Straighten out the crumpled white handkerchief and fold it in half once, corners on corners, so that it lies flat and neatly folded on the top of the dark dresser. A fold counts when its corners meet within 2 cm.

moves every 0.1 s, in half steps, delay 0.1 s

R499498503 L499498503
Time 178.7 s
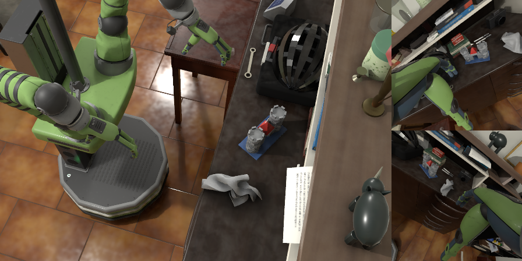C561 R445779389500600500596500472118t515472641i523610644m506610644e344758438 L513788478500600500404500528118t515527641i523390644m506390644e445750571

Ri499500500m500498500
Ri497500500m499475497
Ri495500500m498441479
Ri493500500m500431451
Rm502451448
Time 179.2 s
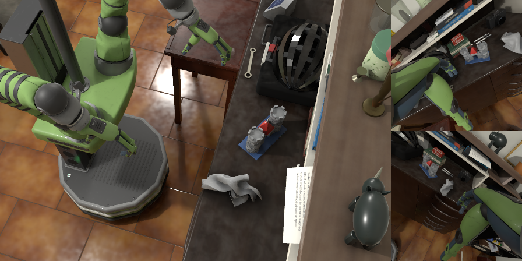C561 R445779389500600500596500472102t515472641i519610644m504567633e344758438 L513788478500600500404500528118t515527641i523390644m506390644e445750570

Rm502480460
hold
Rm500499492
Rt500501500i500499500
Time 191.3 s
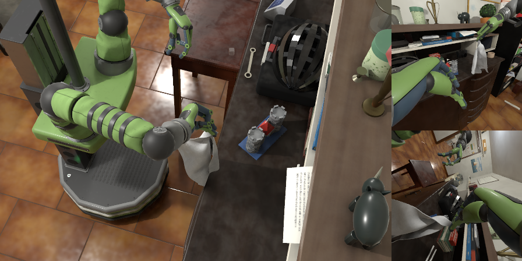C561 R516769401565575512500483599000t516529647i515544644m506535575e410759415 L489789483487584447419522554023t516489646i515436643m506466580e426755609

R421472601503468491500 Lt499495500i500502499m500501499
R424478602503468493500 Lt499498500i500499500m500501501
R427480602503466493500 Lt499495500
R433482591503470493500 Lt498498500i500501500m500501500
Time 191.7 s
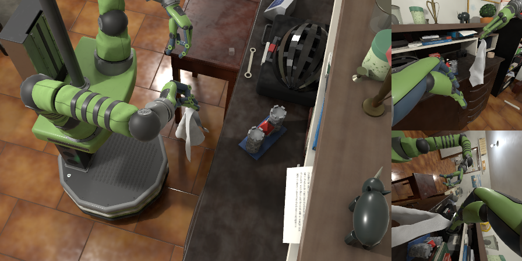C561 R503764419566571526481482596000t516529647i515544644m506535575e397755419 L489789483487584447419522554022t516488646i515436643m506465580e427755609

R447484572504476495500 Lt499497500i501503499m500501497
R464490546 Lt498500500i500499500m500501500
R482494524502492499500 Lt499496501i500502500m500501499
Lt499498500i500498501m500501501
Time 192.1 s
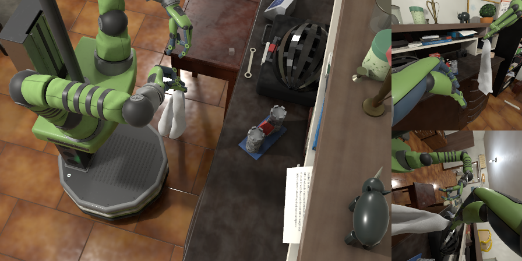C561 R495762431564568535468482593000t516529647i515544644m506535575e389754422 L489789483487584447419522554021t516487646i515436643m506465580e427755609

Lt499497500i500501500
Lt499497500i500502500m501501497
Lm501501496
Lt499498500i500498501m500501501
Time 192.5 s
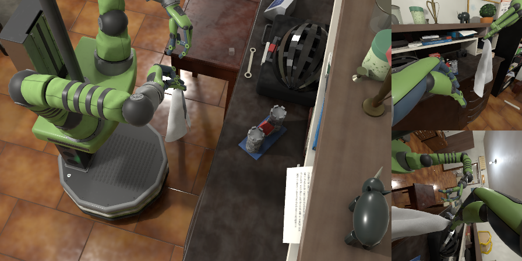C561 R495761432563568536467482593000t516529647i515544644m506535575e388754422 L489789483487584447419522554019t516485647i515437643m506465579e427755609

Lm500501501
L497498502i500497500
Lm500501501
hold
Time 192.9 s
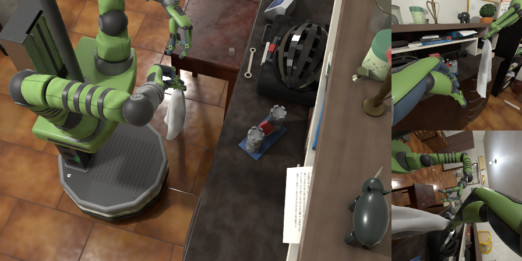C561 R495761432563568536467481593000t516529647i515544644m506535575e388754422 L489789483487584447419522554020t516485647i515435644m506465580e427755609

L497498502
hold
hold
hold
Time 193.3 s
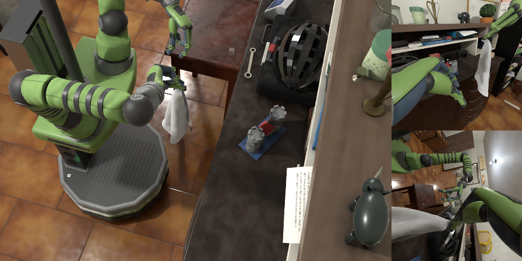C561 R495761432563568536467481593000t516529647i515544644m506535575e389754422 L489789483487584447419522554020t516485647i515435644m506465580e426755609

hold
hold
hold
hold
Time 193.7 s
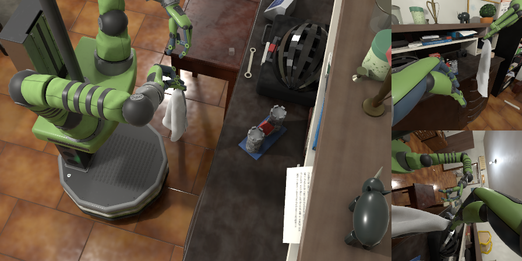C561 R495761432563568536467482593000t516529647i515544644m506535575e389754422 L489789483487584447419522554020t516485647i515435644m506465580e426755609

hold
hold
hold
hold
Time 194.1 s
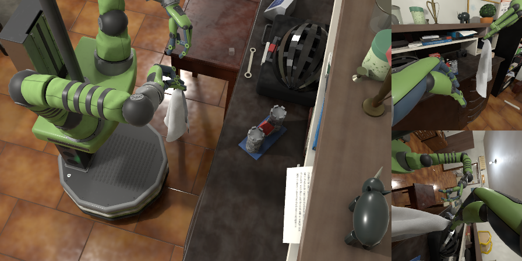C561 R495761432563568536467482593000t516529647i515544644m506535575e388754422 L489789483487584447419522554020t516485647i515435644m506465580e426755609

hold
hold
hold
hold
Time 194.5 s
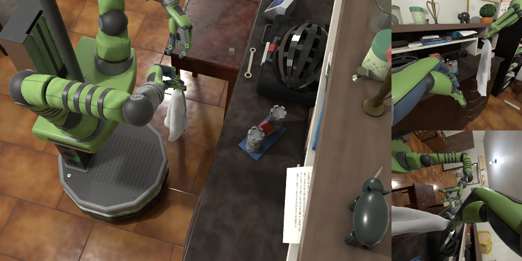C561 R495761432563568536467482593000t516529647i515544644m506535575e388754422 L489789483487584447419522554020t516485647i515435644m506465580e426755609

hold
hold
hold
hold
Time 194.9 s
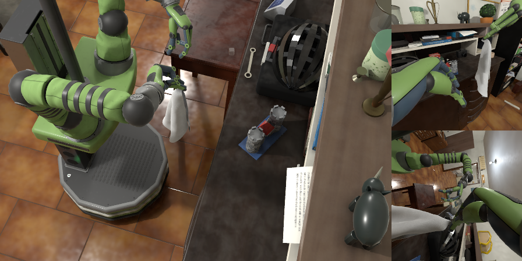C561 R495761432563568536467482593000t516529647i515544644m506535575e388754422 L489789483487584447419522554020t516485647i515435644m506465580e426755609

hold
hold
hold
hold
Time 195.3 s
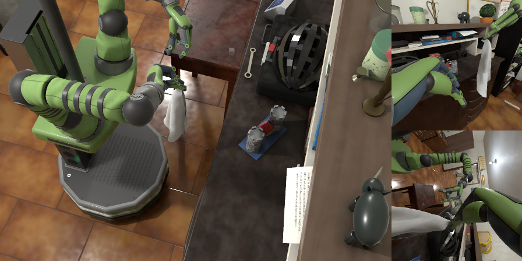C561 R495761432563568536467482593000t516529647i515544644m506535575e388754422 L489789483487584447419522554020t516485647i515435644m506465580e426755609

hold
hold
hold
hold
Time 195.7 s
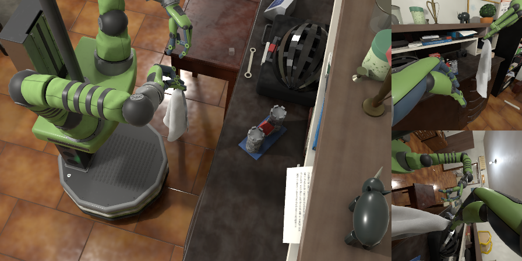C561 R495761432563568536467482593000t516529647i515544644m506535575e388754422 L489789483487584447419522554020t516485647i515435644m506465580e426755609

hold
hold
hold
hold
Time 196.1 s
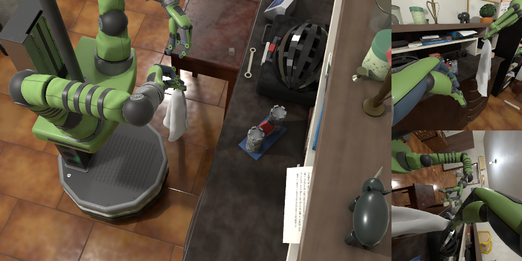C561 R495761432563568536467482593000t516529647i515544644m506535575e388754422 L489789483487584447419522554020t516485647i515435644m506465580e426755609

hold
hold
hold
hold
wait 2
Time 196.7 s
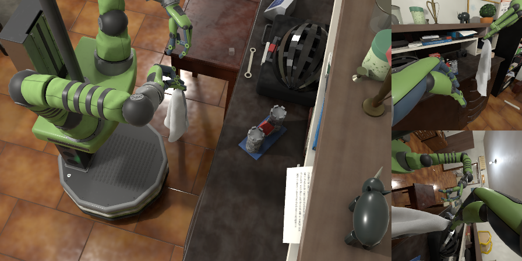C561 R495761432563568536467482593000t516529647i515544644m506535575e388754422 L489789483487584447419522554020t516485647i515435644m506465580e426755609

hold
hold
hold
hold
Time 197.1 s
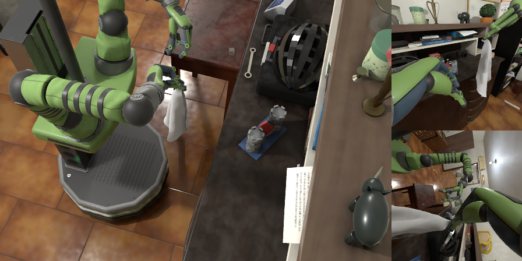C561 R495761432563568536467482593000t516529647i515544644m506535575e388754422 L489789483487584447419522554020t516485647i515435644m506465580e426755609

hold
hold
hold
hold
hold
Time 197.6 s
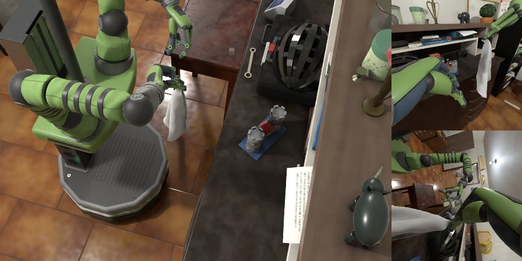C561 R495761432563568536467482593000t516529647i515544644m506535575e388754422 L489789483487584447419522554020t516485647i515435644m506465580e426755609

hold
hold
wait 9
Re497502492
hold
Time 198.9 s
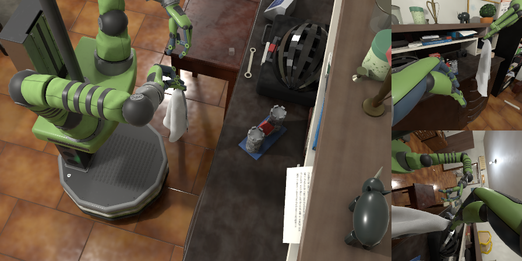C561 R495761432563568536467482593000t516529647i515544644m506535575e388754422 L489789483487584447419522554020t516485647i515435644m506465580e426755609

hold
hold
hold
Re497504492
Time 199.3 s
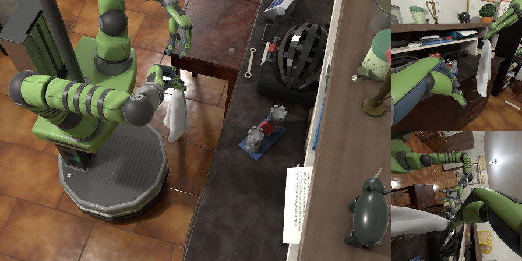C561 R495762432563568536467482593000t516529647i515544644m506535575e388754421 L489789483487584447419522554020t516485647i515435644m506465580e426755609

hold
hold
R496498501
Re497502492
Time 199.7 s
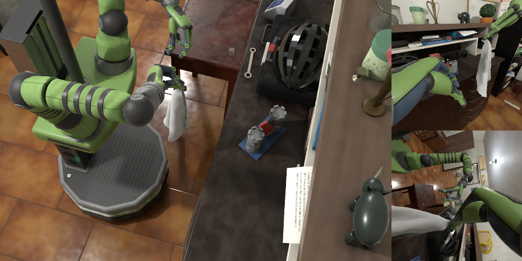C561 R495762432563568536467482593000t516529647i515544644m506535575e388754420 L489789483487584447419522554020t516485647i515435644m506465580e426755609

hold
hold
Re497506488
hold
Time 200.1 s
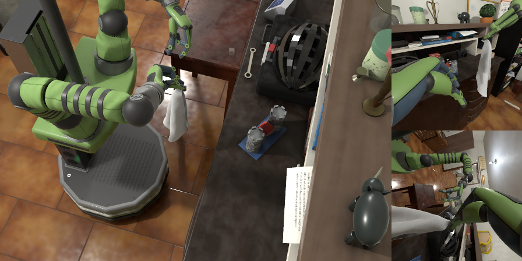C561 R495762432563568536467481593000t516529647i515544644m506535575e388754420 L489789483487584447419522554020t516485647i515435644m506465580e426755609

Re495508479
Re495510475
Re495514467
Re494518463
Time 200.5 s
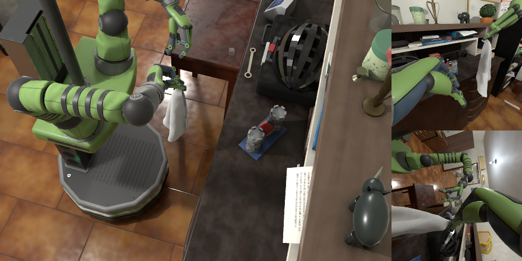C561 R495762432563568536467482593000t516529647i515544644m506535575e387756417 L489789483487584447419522554020t516485647i515435644m506465580e426755609

Re496524455
Re497528449
Re500530447
Re502532446
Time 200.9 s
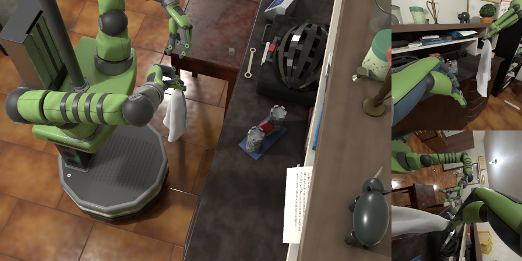C561 R495762432563568536467482593000t516529647i515544644m506535575e386759409 L489789483487584447419522554020t516485647i515435644m506465580e426755609

Re506536445
Re509538446
Re512538446
Re511536452 L499500503
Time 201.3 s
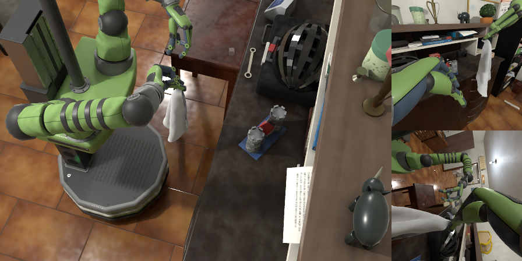C561 R495762432563568536467482593000t516529647i515544644m506535575e387765400 L489789483487584447419522554020t516485647i515435644m506465580e426755609

R494498506501498494500 L503502505499506503500
R492500513503494486500 L514508510499512506500
R486502519508490476500 L524512515496522512500
R482504524509488467500 L535516520497530517500
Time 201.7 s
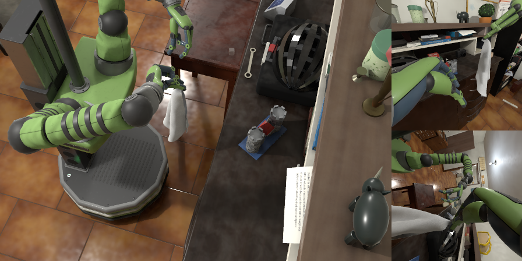C561 R494762432565566537465482592000t516529647i515544644m506535575e387770393 L490790484485583447420521556020t516485647i515435644m506465580e427755609

R479504526512486463500 L541516521495534521500
R478504529510486462500 L542518520495536521500
R478504529512484461500 L542518520493538519500
R481504529512484461500 L539516519492536517500
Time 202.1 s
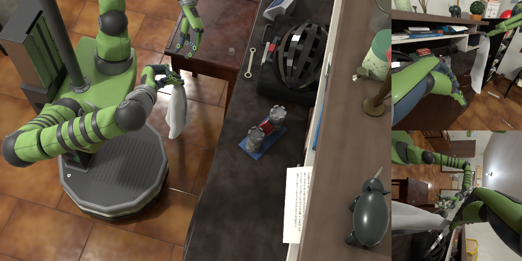C561 R492762437574550546455485588000t516529647i515544644m506535575e382778385 L496793487466580450430514570020t516485647i515435644m506465580e433753603

R481506529512484461500 L533512517493528514500
R481506529510486462500 L522508512495520511500
R480506531510486462500
R481504529510486464500e519574453
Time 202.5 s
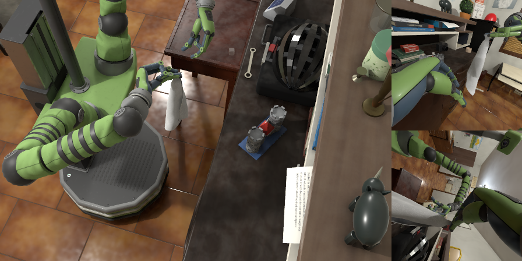C561 R490762442578528555445491583000t516529647i515544644m506535575e381789376 L501795490450574455443511581020t516485647i515435644m506465580e440752593

R485504524510488472500e523562463
R490502517507490481500
R495500511
R497500507501498494500 L498498504
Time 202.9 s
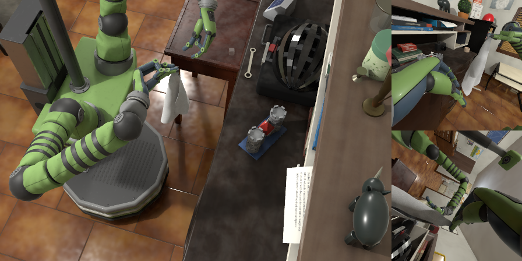C561 R488762446578511562438497579000t516529647i515544644m506535575e383800369 L502795490449574456444510582020t516485647i515435644m506465580e441752592

R498498504
hold
hold
hold
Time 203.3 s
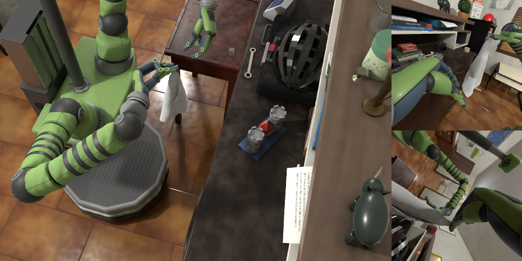C561 R487762447578508563437499578000t516529647i515544644m506535575e384801369 L502795490449574456444510582020t516485647i515435644m506465580e441752592

hold
hold
hold
hold
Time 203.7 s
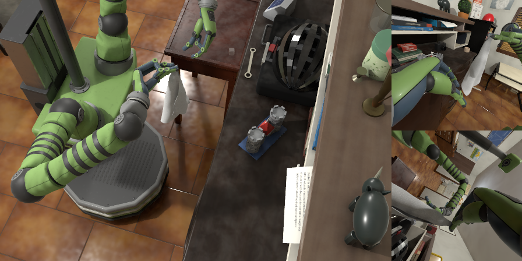C561 R487762447578508563437498578000t516529647i515544644m506535575e384801369 L502795490449574456444510582020t516485647i515435644m506465580e441752592

hold
hold
hold
hold
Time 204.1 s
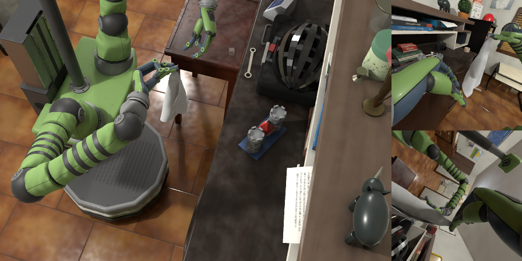C561 R487762447578508562437498578000t516529647i515544644m506535575e384801369 L502795490449574456444510582020t516485647i515435644m506465580e441752592

hold
hold
hold
hold
